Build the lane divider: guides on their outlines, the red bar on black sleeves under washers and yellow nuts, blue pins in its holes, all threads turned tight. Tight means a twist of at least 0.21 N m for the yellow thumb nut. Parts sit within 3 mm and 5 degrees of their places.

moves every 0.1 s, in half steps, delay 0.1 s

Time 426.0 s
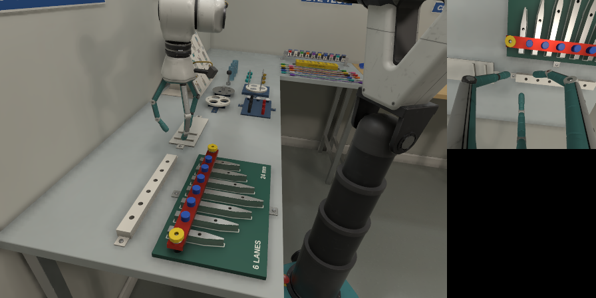C533 R471588409499600503443502418059t500464699i531518699m469518699e502492490

R450506516
R477504507
R492500502
R500498500
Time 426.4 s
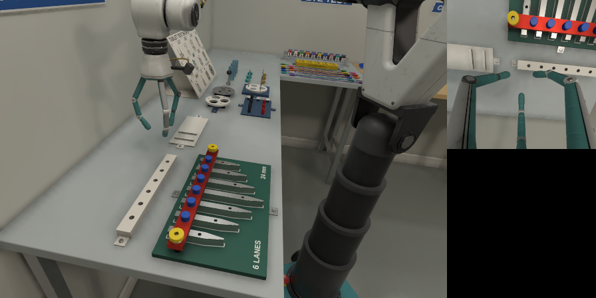C533 R460590412501600500443500418059t500464699i531518699m469518699e502492490

R502498500500500500500
hold
hold
hold
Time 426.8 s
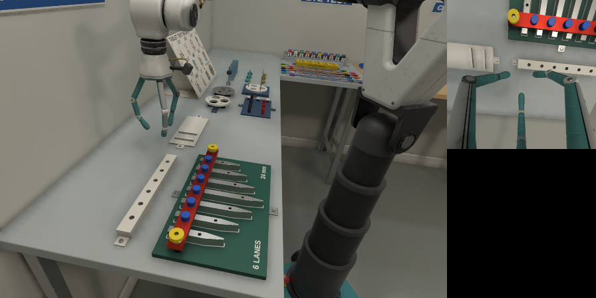C533 R460590412500600500443500418059t500464699i531518699m469518699e502492490

hold
hold
hold
hold
